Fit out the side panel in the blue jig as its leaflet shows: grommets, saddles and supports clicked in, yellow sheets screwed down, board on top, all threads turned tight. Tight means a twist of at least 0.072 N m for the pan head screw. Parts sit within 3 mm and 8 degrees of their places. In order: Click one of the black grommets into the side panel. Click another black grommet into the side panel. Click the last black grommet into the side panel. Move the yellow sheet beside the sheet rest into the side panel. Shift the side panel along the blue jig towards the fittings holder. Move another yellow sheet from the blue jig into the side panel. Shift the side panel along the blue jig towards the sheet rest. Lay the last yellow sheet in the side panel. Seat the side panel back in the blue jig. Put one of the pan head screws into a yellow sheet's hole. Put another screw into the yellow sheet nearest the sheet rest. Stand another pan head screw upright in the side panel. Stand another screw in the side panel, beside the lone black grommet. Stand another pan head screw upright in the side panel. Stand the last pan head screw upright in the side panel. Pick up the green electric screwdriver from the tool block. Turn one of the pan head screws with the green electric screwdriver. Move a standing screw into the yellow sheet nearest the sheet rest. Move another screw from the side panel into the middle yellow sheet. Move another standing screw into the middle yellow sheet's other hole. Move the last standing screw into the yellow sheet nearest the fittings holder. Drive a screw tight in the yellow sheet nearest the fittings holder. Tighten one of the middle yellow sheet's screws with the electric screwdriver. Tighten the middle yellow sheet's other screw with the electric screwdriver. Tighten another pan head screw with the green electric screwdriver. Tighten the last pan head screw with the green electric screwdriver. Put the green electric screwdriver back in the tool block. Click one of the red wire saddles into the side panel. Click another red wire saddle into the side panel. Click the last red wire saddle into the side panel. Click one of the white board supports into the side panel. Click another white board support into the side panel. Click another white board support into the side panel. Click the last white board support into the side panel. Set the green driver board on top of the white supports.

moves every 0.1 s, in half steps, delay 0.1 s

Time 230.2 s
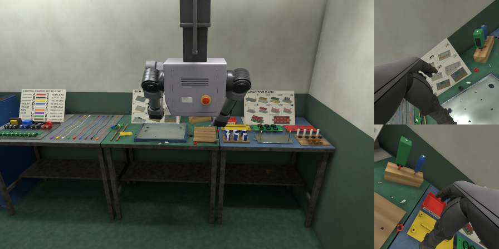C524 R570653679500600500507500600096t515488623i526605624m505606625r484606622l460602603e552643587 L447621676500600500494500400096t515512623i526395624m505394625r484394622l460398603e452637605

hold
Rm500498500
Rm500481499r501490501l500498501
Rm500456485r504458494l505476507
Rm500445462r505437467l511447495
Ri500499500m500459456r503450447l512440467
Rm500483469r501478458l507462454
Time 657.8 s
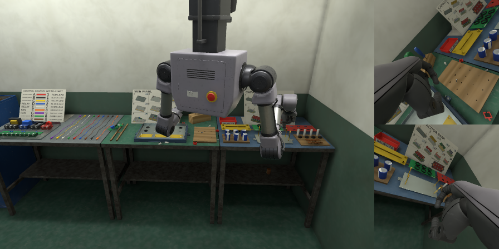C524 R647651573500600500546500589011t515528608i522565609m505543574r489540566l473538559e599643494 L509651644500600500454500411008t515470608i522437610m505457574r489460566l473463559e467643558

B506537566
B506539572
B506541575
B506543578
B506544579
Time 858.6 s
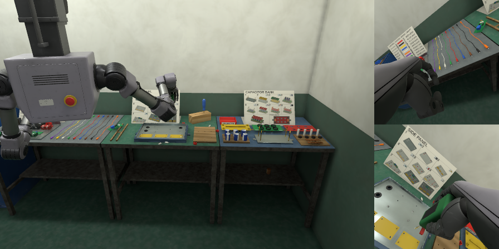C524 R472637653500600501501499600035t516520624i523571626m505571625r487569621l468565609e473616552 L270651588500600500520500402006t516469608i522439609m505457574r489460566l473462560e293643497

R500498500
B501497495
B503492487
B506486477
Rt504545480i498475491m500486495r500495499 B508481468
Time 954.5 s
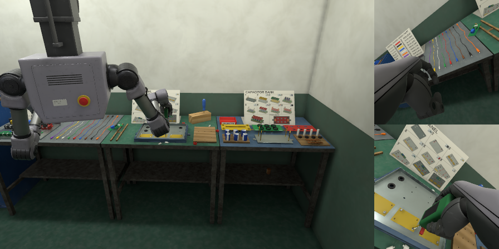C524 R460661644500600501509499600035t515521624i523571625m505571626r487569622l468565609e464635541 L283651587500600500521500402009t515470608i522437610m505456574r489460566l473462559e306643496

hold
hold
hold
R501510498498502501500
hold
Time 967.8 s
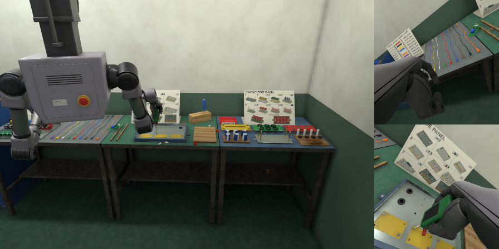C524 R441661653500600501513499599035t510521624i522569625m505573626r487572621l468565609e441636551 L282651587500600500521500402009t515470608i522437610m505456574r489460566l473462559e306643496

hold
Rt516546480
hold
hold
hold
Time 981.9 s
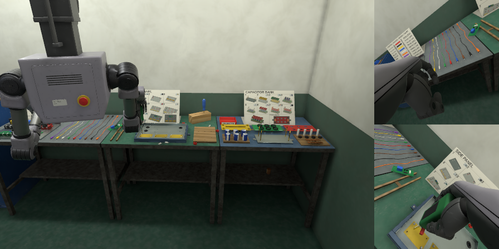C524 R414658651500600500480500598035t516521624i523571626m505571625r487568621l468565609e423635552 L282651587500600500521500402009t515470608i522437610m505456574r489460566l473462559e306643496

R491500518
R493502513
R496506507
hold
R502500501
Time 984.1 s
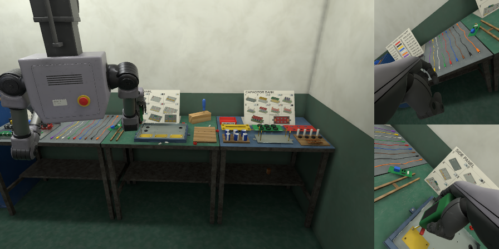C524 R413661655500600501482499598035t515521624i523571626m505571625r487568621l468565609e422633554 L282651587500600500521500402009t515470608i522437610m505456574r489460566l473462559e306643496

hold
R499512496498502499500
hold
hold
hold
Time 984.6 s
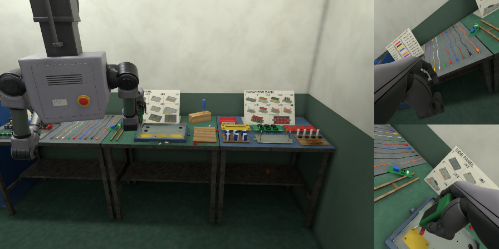C524 R412661656501600501483499599035t515520624i523570625m505571625r487568621l468565609e421633554 L282651587500600500521500402009t515470608i522437610m505456574r489460566l473462559e306643496

hold
hold
R499512496498502499500
hold
hold
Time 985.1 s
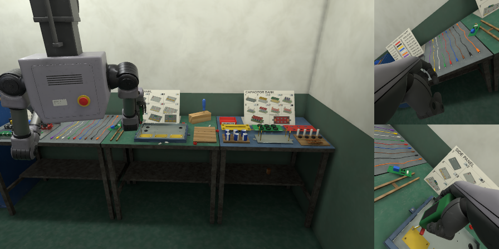C524 R412661656501600501484499599035t515520624i523570625m505571625r487568621l468565609e421633554 L282651587500600500521500402009t515470608i522437610m505456574r489460566l473462559e306643496

hold
hold
R501512496498502501500
hold
Rt506545481
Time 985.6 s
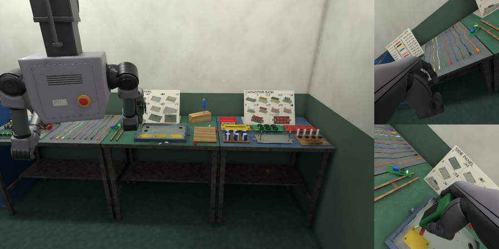C524 R412661656500600501485499599035t515520624i523570625m505571625r487568621l468565609e421633554 L282651587500600500521500402009t515470608i522437610m505456574r489460566l473462559e306643496

hold
hold
R500512492500502500500
hold
hold
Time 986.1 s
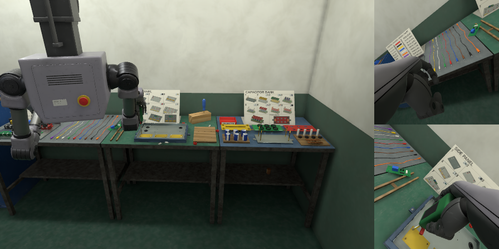C524 R413661655500600501485499599035t516520624i523571625m505571625r487568621l468565609e421633553 L282651587500600500521500402009t515470608i522437610m505456574r489460566l473462559e306643496

hold
R501512496
R499512496498502499500
hold
hold
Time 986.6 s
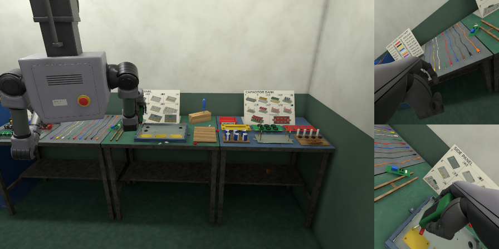C524 R413661655500600501486499599035t516520624i523571625m505571625r487568621l468565609e421633553 L282651587500600500521500402009t515470608i522437610m505456574r489460566l473462559e306643496

hold
hold
hold
R499512496498502499500
hold
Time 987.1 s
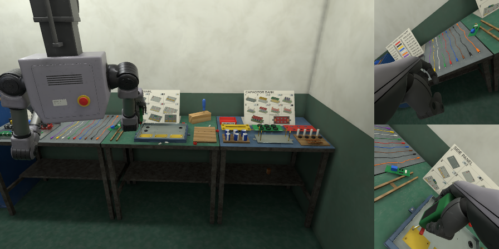C524 R412661655500600501487499599035t516520624i523571625m505571625r487568621l468565609e421633553 L282651587500600500521500402009t515470608i522437610m505456574r489460566l473462559e306643496

R499512496
hold
hold
R501512496498502501500
hold
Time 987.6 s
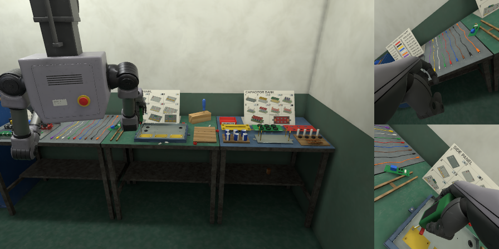C524 R413662655501600501487499599035t516520624i523571625m505571625r487568621l468565609e420633553 L282651587500600500521500402009t515470608i522437610m505456574r489460566l473462559e306643496

hold
hold
hold
R501498498500500500500
Rt510546481i498478493r500493498
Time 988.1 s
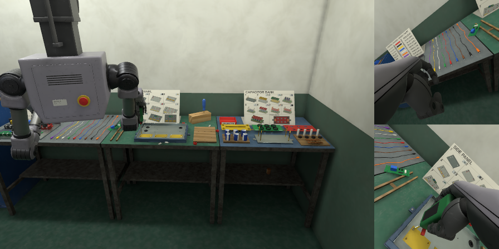C524 R412662656500600501487499599036t512520624i522569625m505572625r487569621l468565609e421633553 L282651587500600500521500402009t515470608i522437610m505456574r489460566l473462559e306643496

R502500501
Rt515546480
Rt517546480
R504498501500502500500
R504494499500488500500t518547480r500492498
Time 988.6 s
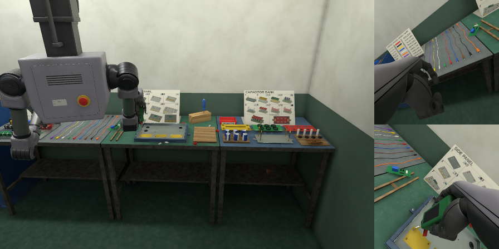C524 R412661655500600501486499599035t508520624i522568625m505572625r487571622l468565609e421633553 L282651587500600500521500402009t515470608i522437610m505456574r489460566l473462559e306643496

R504492499500474500500
R502492501500470500500
R500492500500468500500
R498492499500468500500t511546480i498476492
R498492501500468500500
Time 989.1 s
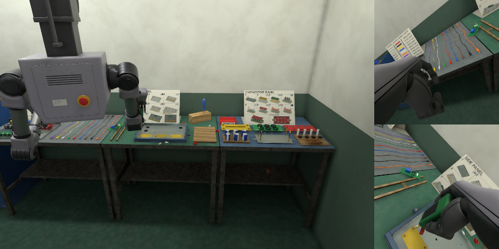C524 R413661655500600501461499592036t518521625i523571626m505571625r487568621l468565609e427633555 L283651587500600500521500402009t515470608i522437610m505456574r489460566l473462559e306643496

R499492502500466500500t504545481i498473491r500496499
R501492502500468500500
R499498502498482499500t499544481m500486495
hold
hold
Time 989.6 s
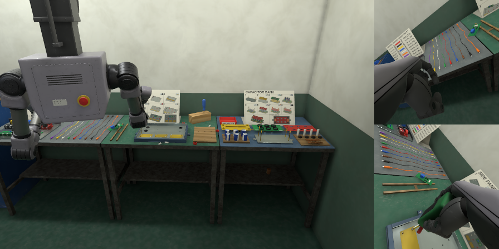C524 R413660655500600501437500578035t523521625i523572626m505570625r488565620l468565609e432631559 L283651587500600500521500402009t515470608i522437610m505456574r489460566l473462559e306643496

Rt500544481
hold
R500490500t499544481
R501476498
R502456501
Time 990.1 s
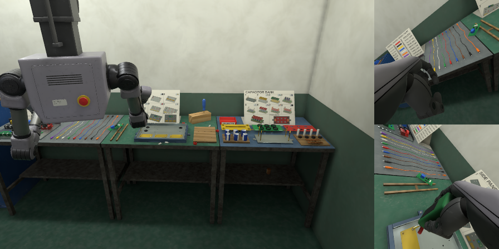C524 R412660655500600500437500578035t520521625i523572626m505571626r488566621l468565609e432631560 L282651587500600500521500402009t515470608i522437610m505456574r489460566l473462559e306643496

R502448501
R499466502
hold
R500498500
hold
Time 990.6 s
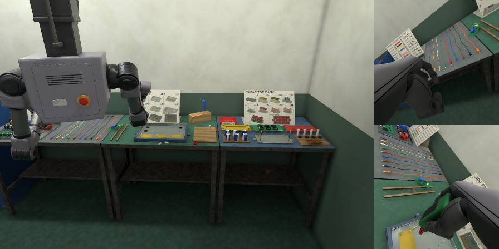C524 R413651655500600500437500578035t518521625i523572626m505571626r487567621l468565609e432629562 L282651587500600500521500402009t515470608i522437610m505456574r489460566l473462559e306643496

Rt501544481m500484494 B501499500
B505496497
B513490492
B523483486
B531477481
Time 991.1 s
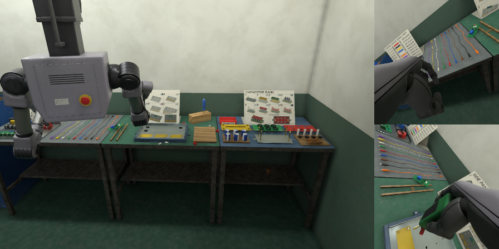C524 R415652656500600500438500578035t516521624i523571626m505572626r487568621l468565609e434629564 L284651590500600499520499402009t515470608i522437610m505456574r489460566l473462559e307643499

B537472477
B543467474
B549463471
B550462470
B551461469
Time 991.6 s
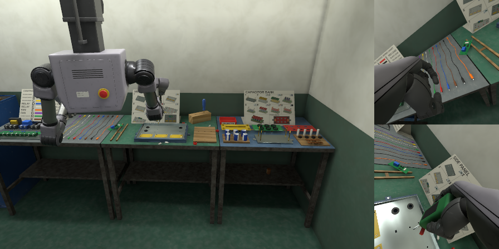C524 R447651681500600501447500585035t516521624i523571626m505572626r487569621l468565609e452629583 L310651628500600500510500400009t515470608i522437610m505456574r489460566l473462559e320643531

B550461469
B549462470
B545465473
B542468475
B535474479
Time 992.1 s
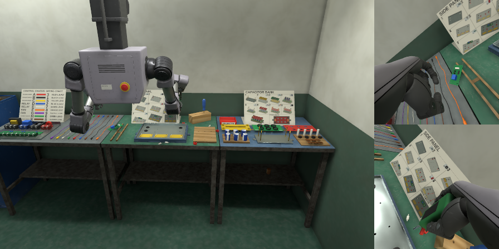C524 R484651702500600500456500590035t515521624i523571626m505572626r487569621l468565609e479629605 L341651665500600499498499400009t515470608i522437610m505456574r489460566l473462559e342643568

B527480483
B520485488
B510492494
hold
hold
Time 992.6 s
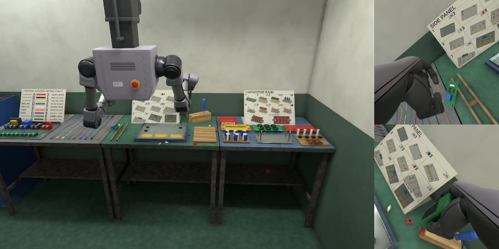C524 R500651710500600500461500592035t515521624i523571626m505572626r487569621l468565609e493629615 L356651680500600500494500400009t515470608i522437610m505456574r489460566l473462559e354643586

hold
hold
hold
hold
hold
R518476525501496498500
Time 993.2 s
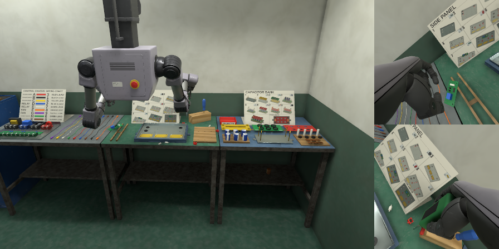C524 R499651710500600500461500592035t515521624i523571626m505572626r487569621l468565609e492629615 L355651679500600500494500400009t515470608i522437610m505456574r489460566l473462559e353643586

R541456556499490498500
R556452570499490498500
R562466564500490500500
R562484556499490502500
R558498546501494502500
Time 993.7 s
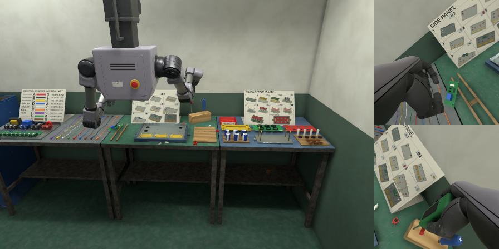C524 R510643723501600499454501589035t515521624i523571626m505572626r487569621l468565609e500615629 L356651680500600500494500400009t515470608i522437610m505456574r489460566l473462559e353643586

R539516531
R518532511
R504526501
R500508500
hold
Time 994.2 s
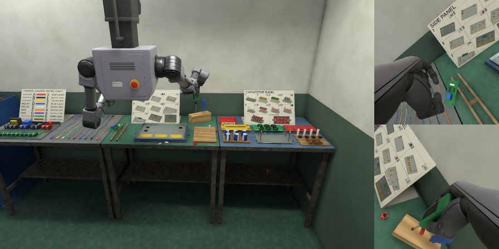C524 R519648729500600500451500587035t515521624i523571626m505572626r487569621l468565609e505605635 L355651679500600500494500400009t515470608i522437610m505456574r489460566l473462559e353643586

Rt505544481i498474491r500494499
hold
hold
R499504502500498500500
R499510502
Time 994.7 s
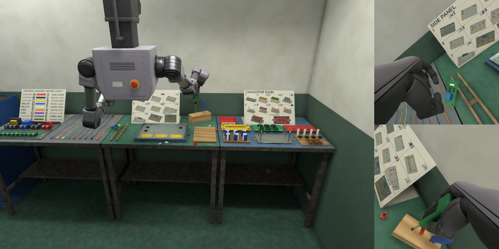C524 R519648729500600500452500587035t515521624i523571626m505572626r487569621l468565609e505606635 L356651679500600500494500400009t515470608i522437610m505456574r489460566l473462559e353643586

R499512502
R499512502
R499512502
R500508500
R500504500
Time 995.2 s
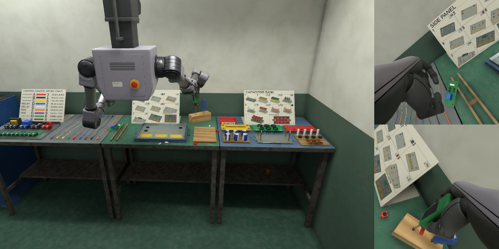C524 R519652730500600500451500587035t515521624i523571626m505572626r487569621l468565609e504605635 L356651679500600500494500400009t515470608i522437610m505456574r489460566l473462559e353643586

hold
hold
hold
hold
R502520501
R502540501
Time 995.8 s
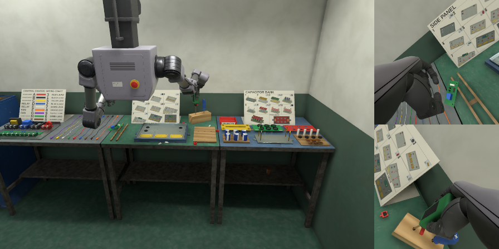C524 R519653730500600500451500587035t515521624i523571626m505572626r487569621l468565609e504605635 L356651679500600500494500400009t515470608i522437610m505456574r489460566l473462559e353643586

R500548500
R500546500
R500536500
R500526500t504534489i498480494m500487495r500495499
R500514500t501512498i499493499m500495499r500498500
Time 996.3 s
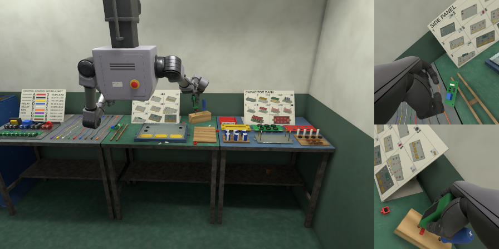C524 R519665730500600500451500587035t515521624i523571626m505572626r487569621l468565609e504604636 L356651679500600500494500400009t515470608i522437610m505456574r489460566l473462559e353643586

Rt499500500i500501500m500501500r500501500
Rt499500500l500501500
Ri500501500m500501500r500502500l500502500
Rt500500499i500501500m500501500
Rt500498499i500503500m500503500r500503500l499504500
Rt500495499i501506499m500507499r499507500l498508500
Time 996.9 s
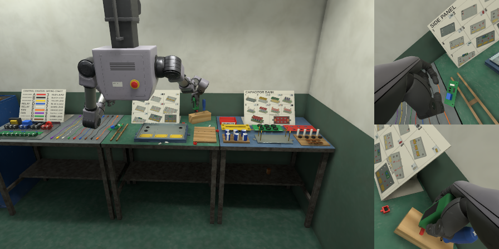C524 R519666730500600500451500587041t515518625i523573626m505574626r487571622l468567609e503603637 L356651680500600500494500400009t515470608i522437610m505456574r489460566l473462559e353643586

Rt500493499i501508499m500508499r499510500l498512500
Rt500493500i501509499m500509499r499511500l498512500
Rt500495500i501507500m500507500r499508500l498510500
Ri500503500m500504500r500504500
Rm500501500
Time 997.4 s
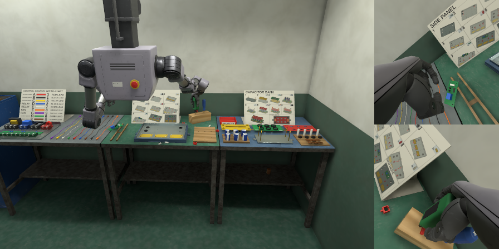C524 R519666730500600500451500587060t515510624i524584625m505585625r486583622l465582609e503603637 L356651680500600500494500400009t515470608i522437610m505456574r489460566l473462559e353643586

Ri500499500m500498500
R500498500
R499482502
R499466502
R500452500
R501444498
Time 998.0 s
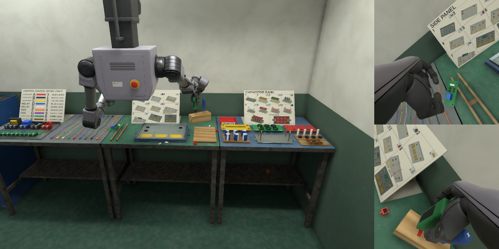C524 R519661730500600500451500587061t515509624i524584625m505585625r486585622l464585609e503604636 L356651680500600500494500400009t515470608i522437610m505456574r489460566l473462559e353643586

R500438500
R500438500
R500440500
R500444500
R500464500
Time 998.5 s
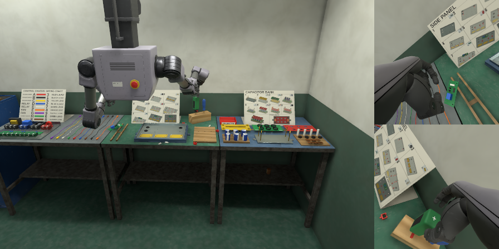C524 R519645730500600500451500587061t515509624i524584625m505585625r486585622l464585609e505605635 L356651680500600500494500400009t515470608i522437610m505456574r489460566l473462559e353643586

hold
hold
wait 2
Rt500500501i500501501m500499500
Rt500495501i501506501m500489498r501494499l500499500
Rt500488501i501513501m500468479r502473489l504482499
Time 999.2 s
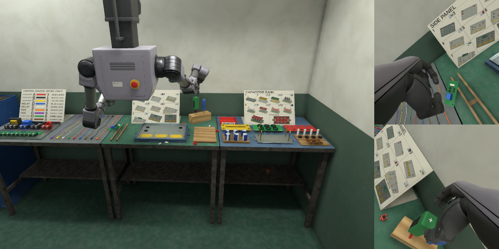C524 R519642730500600500451500587061t515509624i524585625m505584625r486585622l464585609e505604636 L356651680500600500494500400009t515470608i522437610m505456574r489460566l473462559e353643586

Rt500483499i502517499m500462461r503457465l508460486
Rt500485498i501513498m500475456r502465451l509456461
Rm500491471r501484461l505474453
Rm500499489r500499480
Rt500498500i500501500m500499496r500501492l500500489
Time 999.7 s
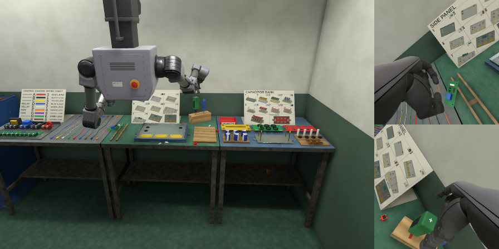C524 R519642730500600500451500587068t515491624i526603625m505544582r489540579l473538582e505604636 L356651680500600500494500400009t515470608i522437610m505456574r489460566l473462559e353643586

Rl500501497
hold
hold
R501512457500496500500t500504501i499494501
R501524411502494501500t500507501i499491501
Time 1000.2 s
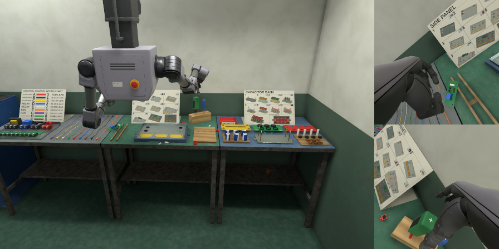C524 R519642730500600500451500587072t515488623i526605625m505543574r489540566l473538560e505604636 L356651680500600500494500400009t515470608i522437610m505456574r489460566l473462559e353643586

R498536388501492502500t500510501i499489500
R498538390499490502500t500511501i499490500
R500540399499492502500t500510501i499490500
R500544397499492502500i499490500
R498544396499492502500t500503498i499489500
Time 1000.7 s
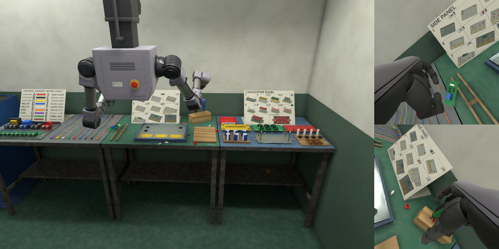C524 R518650703500600502445498583049t515502626i524589626m505543574r489540566l473538560e514626610 L356651680500600500493500400009t515470608i522437610m505456574r489460566l473462559e353643586

R498544398499492502500t500505499i499489500
R500548399499492504500t500508500i499489500
R500550397499492504500t500510500
R500550399499492502500t500510500i500495500
R499550401499492502500t500509500i500496500
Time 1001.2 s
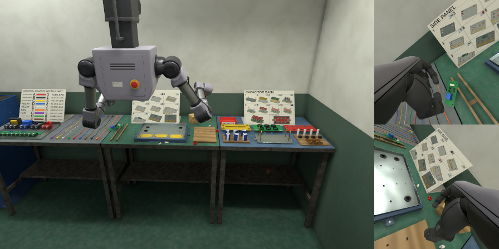C524 R518663675499600502439498579031t515511625i523572626m505543574r489540566l473538560e527632578 L356651680500600499493500400009t515470608i522437610m505456574r489460566l473462559e353643586

R499550402499492502500t500509500
R499552402501492502500t500503500i499494499
R498554404501492502500t501517496i498481494m500500498r500500498l500500498
R500554405499492502500t500501500i500501500m500501500r500499500l500500499
R499556409499492502500t500500501m500500501r500500501
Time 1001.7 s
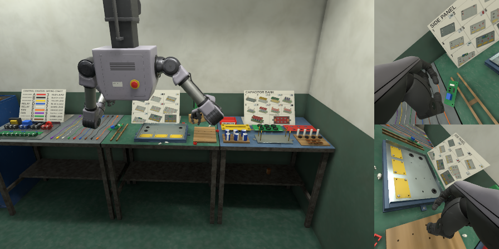C524 R517677648498600503433497574013t515524624i522562624m505543574r489540565l473538559e539622550 L356651679500600499493500400009t515470608i522437610m505456574r489460566l473462559e353643586

R498560413499494502500m500500501l500500501
R498560435499496502500
R500554461
R500530484500498500500
R499508496
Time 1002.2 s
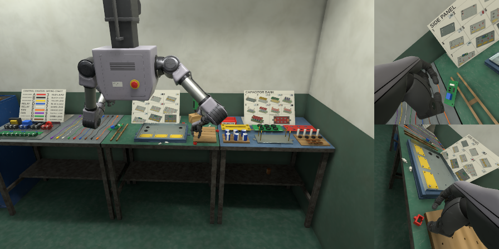C524 R517693628496600502430496571017t515524625i522568625m505543574r489540566l473538559e539616536 L356651679500600500494500400009t515470608i522437610m505456574r489460566l473462559e353643586

hold
Rt500500499
hold
hold
R497514495
R492526492502502501500
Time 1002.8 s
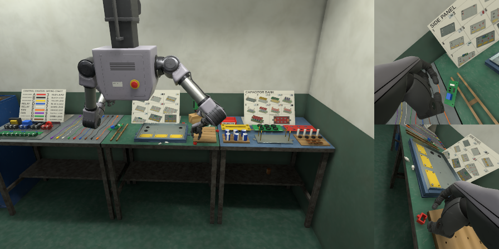C524 R517694628496600502429496571017t515524624i522568625m505543574r489540566l473538559e538617536 L356651680500600500494500400009t515470608i522437610m505456574r489460566l473462559e353643586

R489530493
R495530495500500500500
R499528498
R500524500
R500514500
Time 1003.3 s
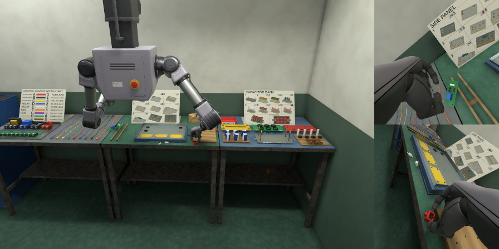C524 R516702626496600503430495571017t515524624i522568625m505543574r489540566l473538559e532622535 L356651680500600500494500400009t515470608i522437610m505456574r489460566l473462559e353643586

R500506500
hold
R500500500i500499500
Rt500504500i500496500
hold
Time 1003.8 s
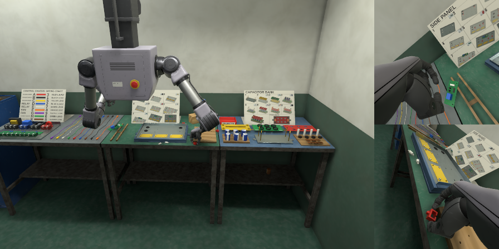C524 R516704626496600503430495571016t515524624i522568625m505543574r489540566l473538559e530624536 L356651680500600500494500400009t515470608i522437610m505456574r489460566l473462559e353643586

Ri500496500
Rt500503500i500496500
Rt499503500i499496500
Rt499500500i500499500
Rt500503499i500495498m500500499r500500499
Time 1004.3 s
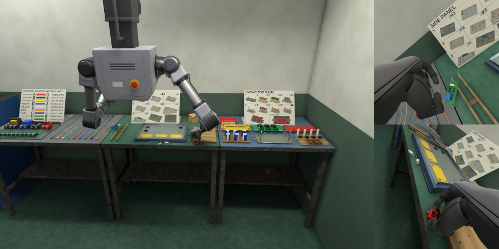C524 R516704626496600503430495571010t515529624i522563626m505543574r489540566l473538559e530624536 L356651680500600500494500400009t515470608i522437610m505456574r489460566l473462559e353643586

Rt501509498i499490497m500500497r500500497l500500497
Rt502514496i499487495
Rm500500497r500500497
Rt503514497i499488496m500500497r500500497l500500498
Rm500500497l500500498
